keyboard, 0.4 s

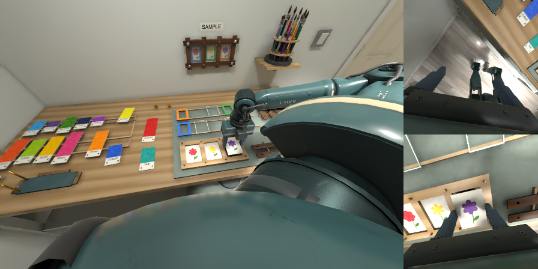R 131 447 350, 0 100 0, 99 0 17, 63. L -387 226 -9, 0 100 0, 77 0 64, 110. Base. Head -40 48. Camera 1355, 0 74 67, 100 0 0

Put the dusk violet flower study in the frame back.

R> f5 x3
